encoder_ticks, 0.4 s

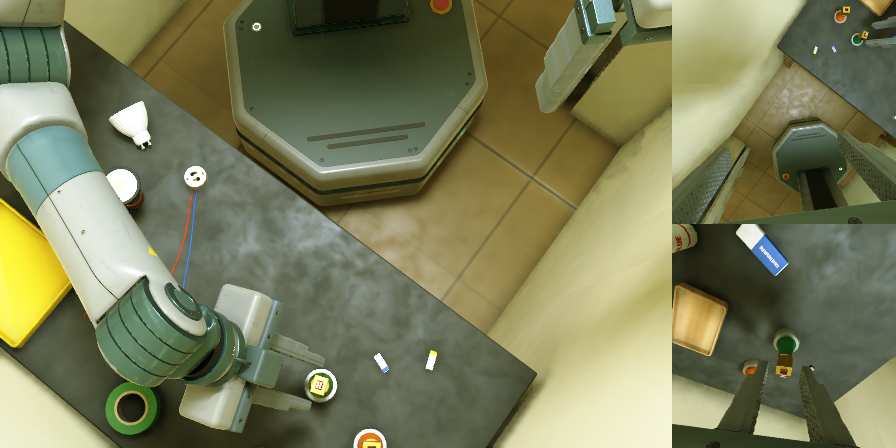R joints 37 26 -32 88 -124 85 146, 682 -160 94, 20 42 -88, -90 43 0, 38. L joints 142 22 -135 116 -49 59 -118, 506 128 431, 0 0 -100, 0 -100 0, 128. Torso joints 827. Camera 696 -119 944, -21 2 -98, 13 99 -1
2470,2341,1685,3054,634,3011,3710,38,3663,2302,514,3363,1488,2718,705,128,827

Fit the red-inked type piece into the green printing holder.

2491,2384,1713,3126,681,3078,3745,64,3663,2302,514,3363,1488,2719,705,128,827
